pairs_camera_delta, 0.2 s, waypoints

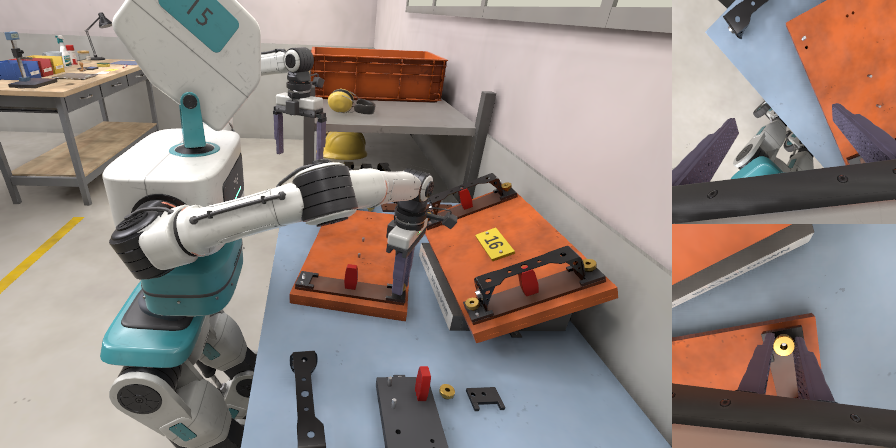R 154 146 969, -4 88 48, -49 40 -77, 27. L -108 -207 1196, -4 88 47, 88 25 -40, 128. Base. Camera 1497, 4 -88 -47

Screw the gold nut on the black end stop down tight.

R: position x=+0 y=-1 z=+0 rotation rx=-1.1 ry=+24.2 rz=+13.0 grip=-26 | L: position x=+0 y=+0 z=+0 | base forward=+0 left=+0 turn_left=+0.0
